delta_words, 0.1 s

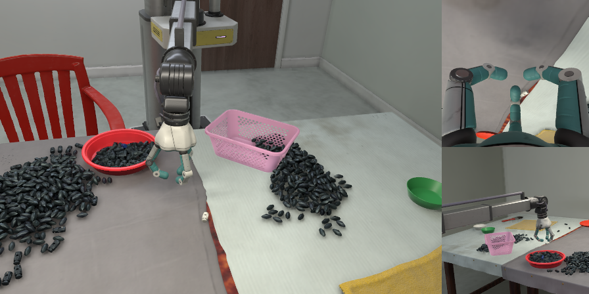R -86 557 732, -2 99 -12, 100 3 5, 29, tips 0 -23 133, 19 11 132, -19 11 132. Camera 613, 2 53 85, 100 -5 0

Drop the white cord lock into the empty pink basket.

R right 38 up 1 near 35 tipnear 1 ccw 8 tipleft 1 close 1t500500500i500500500m500500500
